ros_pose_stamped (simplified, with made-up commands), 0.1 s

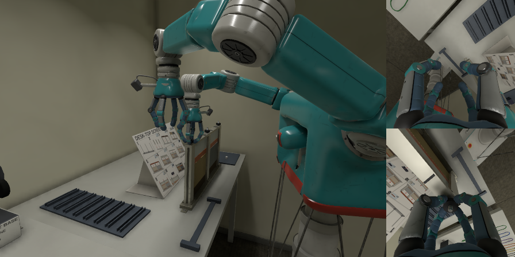R 473 -55 277, 0 0 -100, 4 100 0, 21, tips 0 -17 123, 17 0 122, 0 18 122, -18 0 123. L 499 151 373, 0 0 -100, 99 -11 0, 50, tips 0 32 123, 32 0 123, 0 -32 123, -32 0 123. Base. Camera 335 708 477, 16 -97 -19, -98 -17 3
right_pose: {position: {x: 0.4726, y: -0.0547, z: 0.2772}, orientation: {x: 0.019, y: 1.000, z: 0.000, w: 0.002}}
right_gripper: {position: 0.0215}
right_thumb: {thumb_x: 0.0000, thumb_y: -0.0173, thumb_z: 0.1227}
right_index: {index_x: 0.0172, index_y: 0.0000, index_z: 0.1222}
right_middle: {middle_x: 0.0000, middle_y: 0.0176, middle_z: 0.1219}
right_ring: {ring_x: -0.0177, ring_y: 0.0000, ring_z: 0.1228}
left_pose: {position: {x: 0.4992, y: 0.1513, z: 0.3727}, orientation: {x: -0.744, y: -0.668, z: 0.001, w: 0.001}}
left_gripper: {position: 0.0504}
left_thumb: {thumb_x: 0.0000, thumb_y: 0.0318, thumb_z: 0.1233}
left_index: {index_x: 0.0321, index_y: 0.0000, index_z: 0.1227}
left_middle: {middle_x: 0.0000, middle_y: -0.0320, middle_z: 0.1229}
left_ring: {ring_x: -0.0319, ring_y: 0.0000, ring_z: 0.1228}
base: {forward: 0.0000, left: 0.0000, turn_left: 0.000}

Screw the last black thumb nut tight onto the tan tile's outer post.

right_pose: {position: {x: 0.4722, y: -0.0545, z: 0.2777}, orientation: {x: -0.047, y: 0.999, z: 0.000, w: 0.002}}
right_gripper: {position: 0.0247}
right_thumb: {thumb_x: 0.0000, thumb_y: -0.0193, thumb_z: 0.1227}
right_index: {index_x: 0.0192, index_y: 0.0000, index_z: 0.1222}
right_middle: {middle_x: 0.0000, middle_y: 0.0206, middle_z: 0.1219}
right_ring: {ring_x: -0.0197, ring_y: 0.0000, ring_z: 0.1228}
left_pose: {position: {x: 0.4992, y: 0.1518, z: 0.3726}, orientation: {x: -0.744, y: -0.668, z: 0.001, w: 0.001}}
left_gripper: {position: 0.0500}
left_thumb: {thumb_x: 0.0000, thumb_y: 0.0314, thumb_z: 0.1232}
left_index: {index_x: 0.0321, index_y: 0.0000, index_z: 0.1226}
left_middle: {middle_x: 0.0000, middle_y: -0.0321, middle_z: 0.1228}
left_ring: {ring_x: -0.0316, ring_y: 0.0000, ring_z: 0.1228}
